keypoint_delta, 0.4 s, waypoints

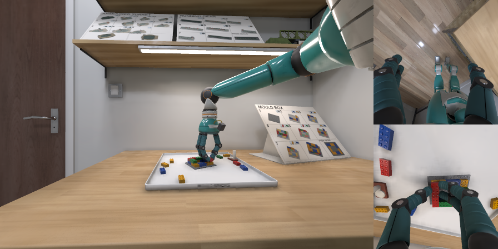R 88 123 486, -1 100 -1, -89 -1 -45, 12, tips 0 -16 145, 12 13 147, -12 13 146. L -377 -58 59, 0 100 0, 70 0 72, 126, tips 0 75 145, 12 -74 147, -12 -74 147. Base. Head -46 0. Camera 161, 0 0 100, 100 0 0

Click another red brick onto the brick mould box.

R500502501490499494511500505t500506498i500496499m500496499 L500500500 B500500500 E501500
